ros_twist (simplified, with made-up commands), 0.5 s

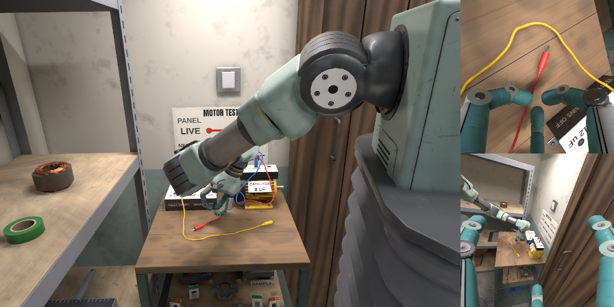R 449 -157 519, 3 100 -9, 95 -6 -29, 142, tips 0 -82 147, 71 41 147, -71 41 147. L 376 518 47, -13 40 -91, -28 86 42, 15, tips 0 15 132, 13 -8 132, -14 -8 132. Base. Camera -415 251 558, 91 24 -35, 25 -97 -2

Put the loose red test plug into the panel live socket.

right_twist: {linear: {x: 0.000, y: 0.000, z: 0.000}, angular: {x: 0.00, y: 0.00, z: 0.00}}
right_gripper: {position: 0.142}
right_thumb: {thumb_x: 0.000, thumb_y: 0.000, thumb_z: 0.000}
right_index: {index_x: 0.000, index_y: 0.000, index_z: 0.000}
right_middle: {middle_x: 0.000, middle_y: 0.000, middle_z: 0.000}
left_twist: {linear: {x: -0.022, y: 0.026, z: -0.033}, angular: {x: 0.01, y: 0.01, z: 0.57}}
left_gripper: {position: 0.015}
left_thumb: {thumb_x: 0.000, thumb_y: 0.000, thumb_z: 0.000}
left_index: {index_x: 0.000, index_y: 0.000, index_z: 0.000}
left_middle: {middle_x: 0.000, middle_y: 0.000, middle_z: 0.000}
cmd_vel: {linear: {x: 0.000, y: 0.000}, angular: {z: 0.000}}
